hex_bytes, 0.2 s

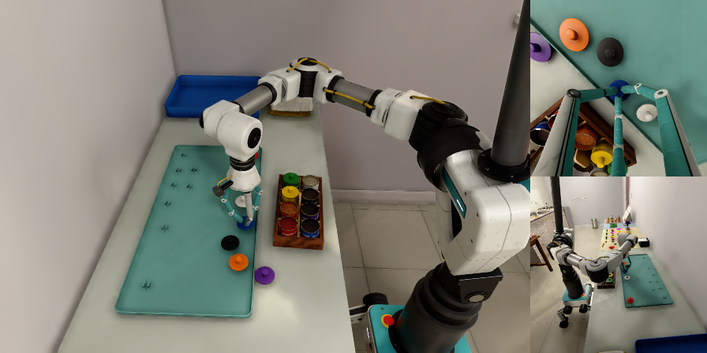R -51 726 627, 0 100 0, -30 0 95, 8, tips 0 -8 198, 10 6 199, -10 5 200. Base. Camera 753, 0 67 74, 100 0 0

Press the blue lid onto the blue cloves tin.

7D67EE6EC800800800DF48008008007F27FB7F8800800800800800800
